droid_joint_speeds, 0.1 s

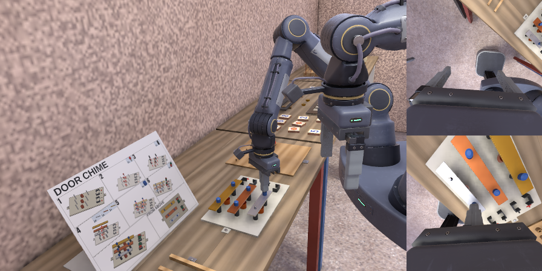R joints -6 46 10 110 -46 39 28, 422 -100 70, 0 0 -100, 42 -91 0, 0. L joints -11 -4 -10 102 -21 83 3, 349 303 359, 0 0 -100, 0 -100 0, 110. Torso joints 584. Base. Camera 561 829 651, 5 -92 -38, -100 -1 -9

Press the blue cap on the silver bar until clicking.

[-0.01, 0.08, -0.05, -0.01, -0.04, -0.07, 0.03, 1.00, 0.00, 0.01, 0.00, -0.01, 0.00, 0.00, 0.00, 0.00, 0.000, 0.000, 0.000, 0.00]
